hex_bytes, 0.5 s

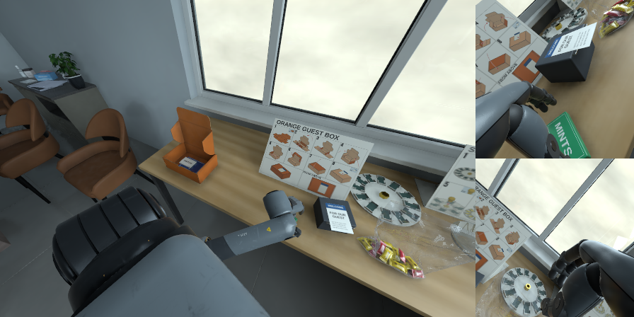R 520 310 116, 15 93 35, 31 -38 87, 30, tips 17 24 123, 26 70 125, 6 70 124, -15 70 121. L 214 627 300, 0 100 0, -81 0 -59, 96, tips 17 10 123, 29 -103 124, 6 -104 125, -18 -104 121. Base. Head 42 44. Camera 1448, 0 69 72, 100 0 0

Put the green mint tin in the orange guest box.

800800800800800800B048008008008008008008008008008008008007CE80E880800800800000800800800800800800800800800800800800800800800800800
